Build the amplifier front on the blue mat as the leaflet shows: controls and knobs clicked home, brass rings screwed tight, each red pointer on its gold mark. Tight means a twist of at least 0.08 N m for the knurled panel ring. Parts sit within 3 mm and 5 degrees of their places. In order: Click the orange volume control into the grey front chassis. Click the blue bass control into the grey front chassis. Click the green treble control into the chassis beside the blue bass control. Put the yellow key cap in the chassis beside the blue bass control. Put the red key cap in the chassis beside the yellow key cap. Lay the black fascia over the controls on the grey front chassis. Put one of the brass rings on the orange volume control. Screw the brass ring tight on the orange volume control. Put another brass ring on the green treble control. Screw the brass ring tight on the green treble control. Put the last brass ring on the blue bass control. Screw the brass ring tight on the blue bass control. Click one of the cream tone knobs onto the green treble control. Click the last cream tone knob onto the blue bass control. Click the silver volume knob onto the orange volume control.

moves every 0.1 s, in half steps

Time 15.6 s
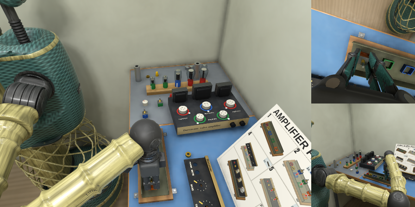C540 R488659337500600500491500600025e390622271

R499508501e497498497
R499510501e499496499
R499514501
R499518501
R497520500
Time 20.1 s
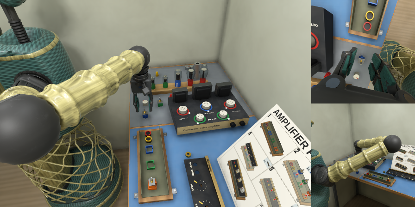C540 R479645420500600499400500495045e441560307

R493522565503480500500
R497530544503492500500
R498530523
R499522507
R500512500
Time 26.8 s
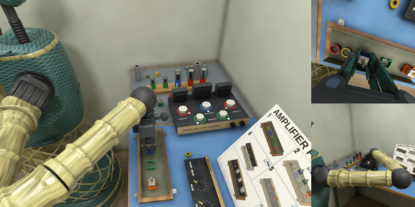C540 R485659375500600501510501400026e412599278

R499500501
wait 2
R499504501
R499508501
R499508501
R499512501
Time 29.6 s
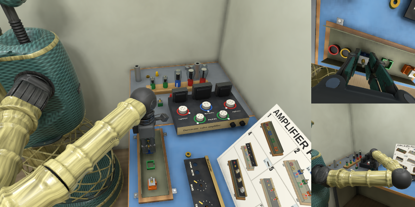C540 R485660375500600500509500400025e412599278

hold
hold
hold
hold
hold
R499482501
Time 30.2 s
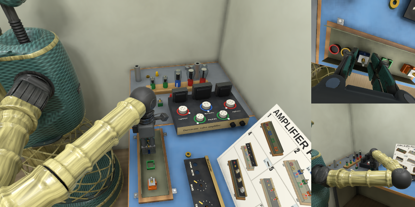C540 R485659375500600500509500400039e412599278

R500462503500500500506
R500446511e510486507
R503438523
R508450544
R513466565
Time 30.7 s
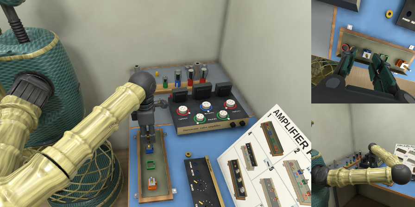C540 R485646380500600500509500400045e416592281

R516484587499498501500
R518496606
R518500617e594440573
R518502620503498500500
R521502620
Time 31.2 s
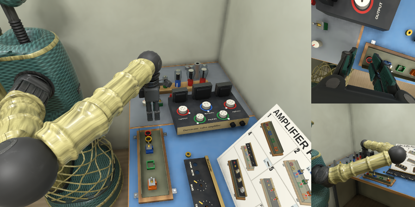C540 R490644408499600500511500401045e440574300

R521500617501498499500
R520500616501498499500e579462594
R518502611e574472593
R516506599e563478585
R513512585503498500500e551486574
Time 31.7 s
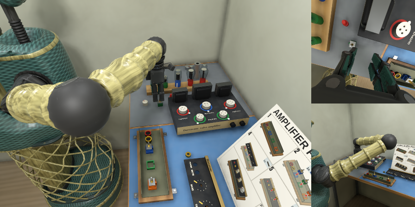C540 R496644439500600499512500401045e462563326

R510522562e538498556
R508530538e528508535
R505530518e517512517
R502522507e509510505
R500512500
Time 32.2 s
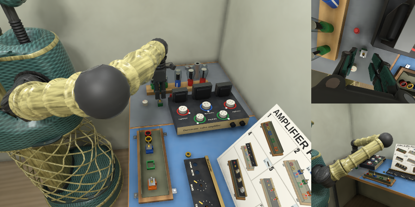C540 R497651449499600500513500401045e469564336

hold
hold
hold
hold
R500516500
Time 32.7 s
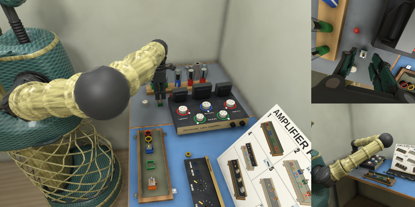C540 R497652449500600501513501401045e469564335

R500532500499498499500
R499542499
R499544499500498500500e513522501
R500536500e511522500
R500526500
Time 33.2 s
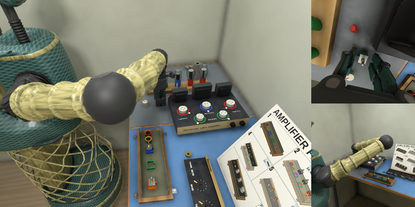C540 R497663448500600500514500401045e472569336

R499512501
hold
R500500500
R500500500500500500460
R500500500500500500460
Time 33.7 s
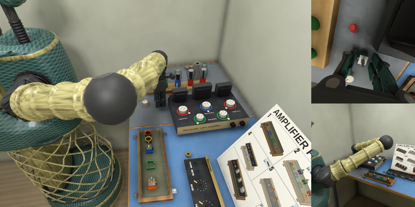C540 R497664448500600500514500401033e472569336

R501500501500500500460
hold
R499500501
hold
hold
R500500500
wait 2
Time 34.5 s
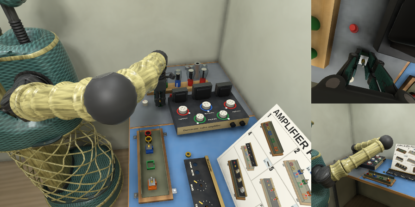C540 R497664448500600500514500401021e472569336

hold
R498482496
R498464487
R495452462500506500500e466488457
R491450434500514500500e450494433
